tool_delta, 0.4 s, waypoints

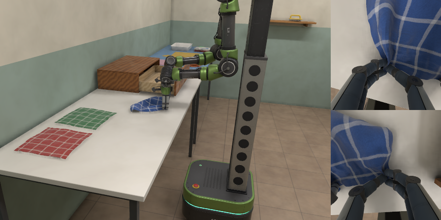R 26 612 1758, 0 100 -1, 23 0 97, 0, tips 0 -7 145, 12 6 146, -12 4 146. L 16 621 1618, 0 100 0, -6 0 100, 0, tips 0 7 145, 12 -5 147, -12 -4 147. Base. Camera 642, 1 37 93, 100 -3 0

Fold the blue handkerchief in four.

R500500500500500500500t500510495i500492496m500493497 L509492482501500509501t500487494i500512495m500510495 B500500500
